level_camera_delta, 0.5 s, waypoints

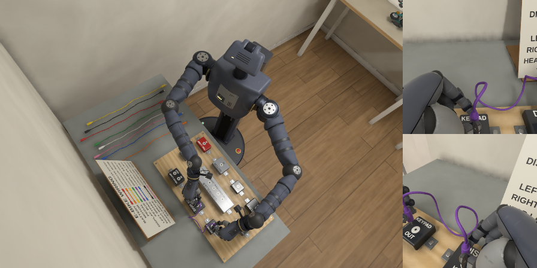R 152 1356 277, 45 82 -34, -60 1 -80, 0, tips 14 39 123, 16 60 125, 7 44 65, -9 40 59, -21 39 54. L 238 1357 165, -44 83 35, 60 -2 80, 0, tips 14 -37 124, 16 -58 126, 7 -45 63, -10 -43 56, -20 -38 53. Base. Camera 1448, 11 89 44, 99 -12 0

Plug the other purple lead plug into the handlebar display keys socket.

R501525500496500501501t504524490i504477490m500500500r500500500l501501500 L500522501496500503500t504474488i505526488m500500500r500500499l501500500
